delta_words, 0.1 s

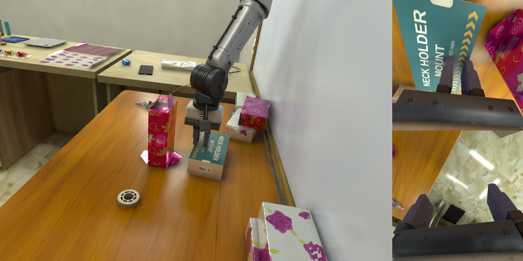R -442 130 519, 19 98 -10, -79 9 -61, 94. L 53 375 646, 0 100 0, -98 0 22, 17. Camera 1156, 5 47 88, 99 -10 0

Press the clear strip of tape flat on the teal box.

L left 2 down 1 tipaway 0
